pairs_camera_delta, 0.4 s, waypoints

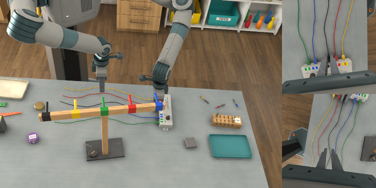R -190 -30 1484, -8 66 74, 8 75 -66, 18. L 75 69 1565, -7 67 74, 1 -74 67, 11. Camera 2022, 8 -66 -75

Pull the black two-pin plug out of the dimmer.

R: position x=+0 y=+0 z=+0 | L: position x=-20 y=+0 z=+0 rotation rx=+0.0 ry=-0.2 rz=+0.3 grip=-11
